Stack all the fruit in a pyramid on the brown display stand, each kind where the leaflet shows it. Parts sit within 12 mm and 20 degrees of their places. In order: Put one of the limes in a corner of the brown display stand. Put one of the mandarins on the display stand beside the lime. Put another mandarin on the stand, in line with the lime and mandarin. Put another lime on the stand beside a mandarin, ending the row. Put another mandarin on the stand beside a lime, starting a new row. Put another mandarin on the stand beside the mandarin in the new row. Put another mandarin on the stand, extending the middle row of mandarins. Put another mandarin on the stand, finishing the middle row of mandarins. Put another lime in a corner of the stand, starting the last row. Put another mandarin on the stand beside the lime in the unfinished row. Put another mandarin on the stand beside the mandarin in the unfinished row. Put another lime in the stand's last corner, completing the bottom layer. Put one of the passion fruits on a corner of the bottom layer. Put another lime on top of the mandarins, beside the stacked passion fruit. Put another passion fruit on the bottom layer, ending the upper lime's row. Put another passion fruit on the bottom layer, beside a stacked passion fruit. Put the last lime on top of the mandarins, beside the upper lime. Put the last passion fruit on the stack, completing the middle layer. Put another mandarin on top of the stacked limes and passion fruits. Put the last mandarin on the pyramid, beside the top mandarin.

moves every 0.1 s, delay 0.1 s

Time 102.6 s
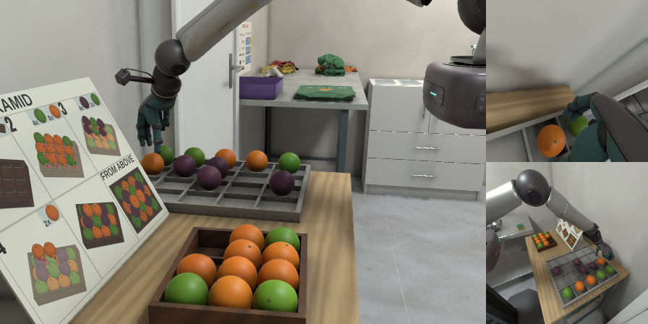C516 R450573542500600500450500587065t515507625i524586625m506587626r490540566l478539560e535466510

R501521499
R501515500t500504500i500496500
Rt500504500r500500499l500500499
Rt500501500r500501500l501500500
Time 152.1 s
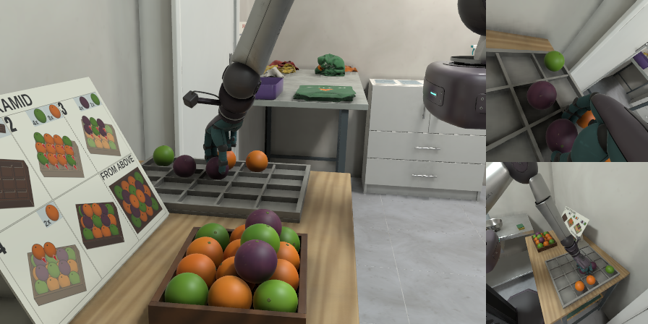C516 R489582535500600500463500593049t515515624i524579626m506579625r490540564l478540558e535450493

R501484500t500512499i499493499m500493499r500500497
R501471500l501501498
R501461500m500493499r500500497l500500498
R501458500
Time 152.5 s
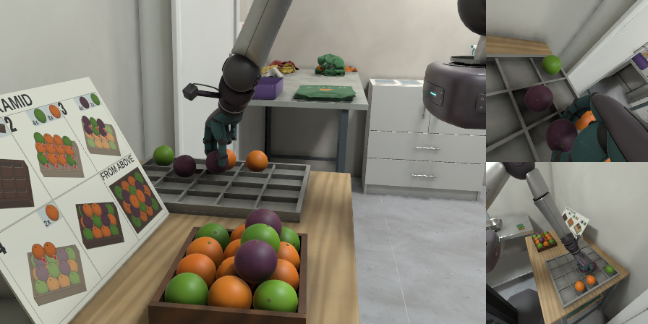C516 R489577535500600500463500593047t515516625i523578625m506578625r490540561l479541555e537447493

R501461500t501512498r500501497l500500498
R502473500
Rr500501498l500501498
hold
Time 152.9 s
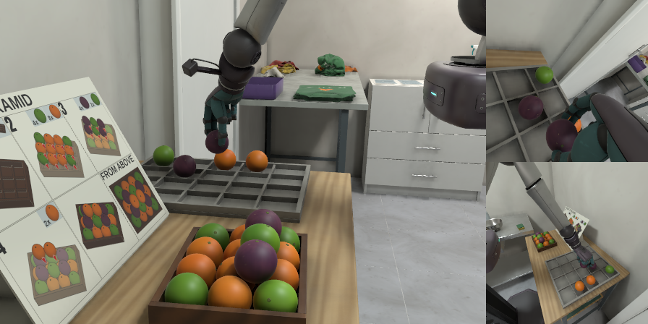C516 R489566535500600500463500593046t515516624i523578625m506578626r490541558l479541553e543438493

Rr499501499
hold
hold
R501499486r500501499l500500499
R502498471500499500500
